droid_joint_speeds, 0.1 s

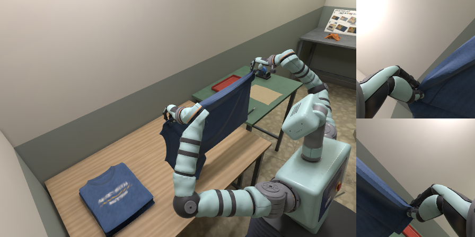R joints 91 84 -27 106 101 -102 73, 540 -306 480, 47 0 -88, 88 0 47, 2, tips 14 29 105, 18 42 106, 3 44 106. L joints 88 81 -21 106 101 -108 75, 536 306 479, 47 0 -88, -88 0 -47, 1, tips 13 -29 105, 18 -43 106, 1 -42 105. Torso joints 190. Base. Camera -50 726 1027, 62 -49 -61, -66 -75 -7

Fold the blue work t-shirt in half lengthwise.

[-0.25, -0.12, -0.01, -0.04, -0.34, 0.28, -0.12, 1.00, 0.000, 0.000, 0.000, 0.000, 0.000, 0.000, 0.000, 0.000, 0.000, -0.24, -0.14, 0.00, -0.07, -0.35, 0.27, -0.17, 1.00, 0.000, 0.000, 0.000, 0.000, 0.000, 0.000, 0.000, 0.000, 0.000, 0.001, 0.000, 0.000, 0.00]
